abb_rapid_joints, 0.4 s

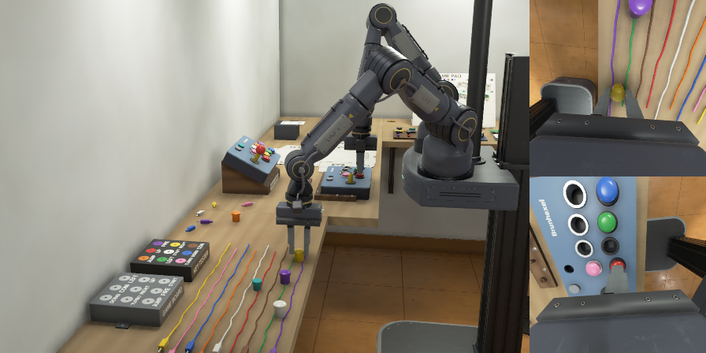R joints -7 38 4 132 -59 26 -23, 319 -142 77, 0 0 -100, -100 0 0, 0. L joints 44 46 9 83 -33 43 -105, 445 496 33, 0 0 -100, 100 0 0, 26. Torso joints 569. Base. Camera 244 1909 640, 19 -94 -28, -98 -19 -2
T_ROB_R: MoveAbsJ [-7.1,37.5,4.1,132.0,-58.8,26.3,-22.8], vmax, fine, tool0;
T_ROB_R: g_MoveTo 0.0;
T_ROB_L: MoveAbsJ [43.6,45.8,9.1,83.2,-33.3,43.4,-104.7], vmax, fine, tool0;
T_ROB_L: g_MoveTo 26.2;
Set_torso [569.2];
Set_base [0.0,0.0,0.0];

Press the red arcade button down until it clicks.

T_ROB_R: MoveAbsJ [-7.7,38.8,2.8,131.9,-60.4,25.0,-21.3], vmax, fine, tool0;
T_ROB_R: g_MoveTo 0.3;
T_ROB_L: g_MoveTo 0.0;
Set_base [0.0,0.1,0.0];
